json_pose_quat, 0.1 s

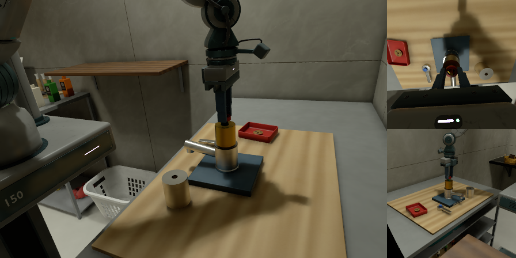R 488 275 179, 0 0 -100, 3 -100 0, 29. Base. Camera 681 -249 392, -43 81 -40, 90 43 -10
{"arm": {"position": [0.488, 0.275, 0.179], "rotation": [0.001, -1.000, -0.013, 0.002], "gripper": 0.029}, "base": [0.000, 0.000, 0.000]}

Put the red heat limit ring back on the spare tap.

{"arm": {"position": [0.488, 0.275, 0.174], "rotation": [0.001, -1.000, -0.012, 0.003], "gripper": 0.022}}
